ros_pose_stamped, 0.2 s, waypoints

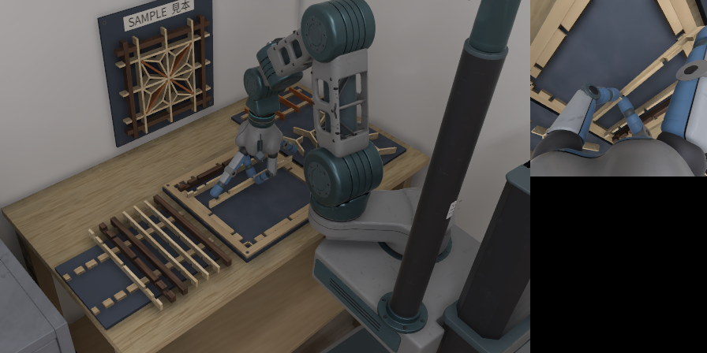R 441 118 859, 3 3 -100, 99 13 3, 1, tips 0 -10 156, 129 0 133, 0 10 157, -129 0 133. Base. Camera -408 785 1759, 59 -49 -64, -60 -80 5
pose: {position: {x: 0.4407, y: 0.1179, z: 0.8591}, orientation: {x: 0.659, y: 0.752, z: 0.020, w: 0.003}}
gripper: {position: 0.0013}
thumb: {thumb_x: 0.0000, thumb_y: -0.0099, thumb_z: 0.1562}
index: {index_x: 0.1289, index_y: 0.0000, index_z: 0.1332}
middle: {middle_x: 0.0000, middle_y: 0.0105, middle_z: 0.1571}
ring: {ring_x: -0.1289, ring_y: 0.0000, ring_z: 0.1332}
base: {forward: 0.0000, left: 0.0000, turn_left: 0.000}

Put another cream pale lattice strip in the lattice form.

pose: {position: {x: 0.4400, y: 0.1184, z: 0.8459}, orientation: {x: 0.666, y: 0.745, z: 0.020, w: 0.005}}
gripper: {position: 0.0002}
thumb: {thumb_x: 0.0000, thumb_y: -0.0040, thumb_z: 0.1538}
index: {index_x: 0.1284, index_y: 0.0000, index_z: 0.1337}
middle: {middle_x: 0.0000, middle_y: 0.0015, middle_z: 0.1522}
ring: {ring_x: -0.1284, ring_y: 0.0000, ring_z: 0.1337}
base: {forward: 0.0001, left: 0.0000, turn_left: 0.001}
